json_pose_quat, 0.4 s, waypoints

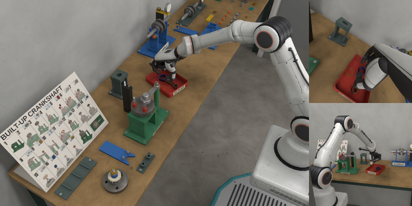R 772 -193 67, 3 0 -100, 98 -18 3, 25, tips 23 34 154, 24 99 156, 9 62 105, -14 57 93, -30 55 85. Base. Camera 234 864 1111, 33 -60 -73, -87 -49 0
{"arm": {"position": [0.772, -0.193, 0.067], "rotation": [0.009, 0.768, 0.640, 0.010], "gripper": 0.025, "thumb": [0.023, 0.034, 0.154], "index": [0.024, 0.099, 0.156], "middle": [0.009, 0.062, 0.105], "ring": [-0.014, 0.057, 0.093], "little": [-0.030, 0.055, 0.085]}, "base": [0.000, 0.000, 0.000]}

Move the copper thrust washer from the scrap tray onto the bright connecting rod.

{"arm": {"position": [0.767, -0.181, 0.062], "rotation": [0.012, 0.778, 0.628, 0.010], "gripper": 0.027, "thumb": [0.023, 0.033, 0.154], "index": [0.023, 0.100, 0.156], "middle": [0.009, 0.062, 0.106], "ring": [-0.014, 0.056, 0.094], "little": [-0.030, 0.056, 0.085]}}
